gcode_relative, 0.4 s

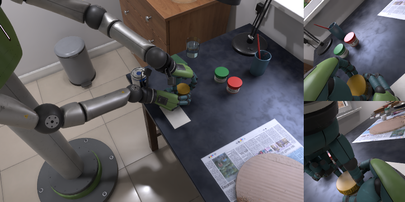R 676 153 25, 55 68 -48, 79 -61 4, 43, tips 19 14 125, 24 72 125, 6 72 125, -10 43 56, -21 42 51. L 678 151 59, 0 -1 -100, -90 -43 1, 51, tips 19 -13 125, 23 -78 125, 6 -80 125, -10 -43 56, -22 -42 51. Camera 681 -485 823, -13 59 -80, 99 12 -7

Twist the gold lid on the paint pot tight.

T1 G91 G1 X0.0 Y0.0 Z2.5 A-0.2 B0.1 C-0.3 S47.7
T1 M100 (thumb) 1.4 -33.8 8.5
T1 M100 (index) 1.4 16.7 3.9
T1 M100 (middle) 0.2 13.7 3.6
T2 G91 G1 X-0.4 Y0.3 Z1.4 A0.0 B0.2 C2.5 S55.7
T2 M100 (thumb) 5.1 30.8 6.5
T2 M100 (index) 0.6 -15.3 2.1
T2 M100 (middle) -0.8 -15.2 3.6
